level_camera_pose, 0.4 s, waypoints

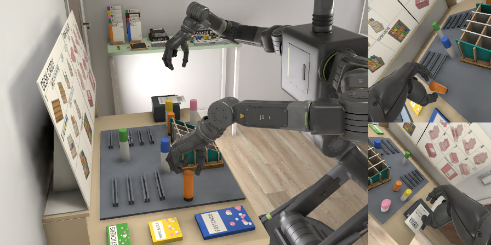R -36 436 1429, 1 100 0, -90 0 -44, 40, tips 15 19 124, 24 74 126, 6 74 125, -10 40 66, -22 39 60. L 0 566 863, 0 100 0, 95 0 -32, 40, tips 15 -19 124, 24 -74 125, 6 -75 125, -10 -40 66, -21 -39 60. Base. Camera 676, -1 44 90, 100 2 0
R491609607501600500410500456040t500500500i500500500m500500500r500500500l500500500 L500641466500600500595500468040t500500500i500500500m500500500r500500500l500500500 B500500500

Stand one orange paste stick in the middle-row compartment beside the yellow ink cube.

R491609607501600500410500456041l501499500 L500645466500600500595500468027t500494500i500508500m500508500l500499499
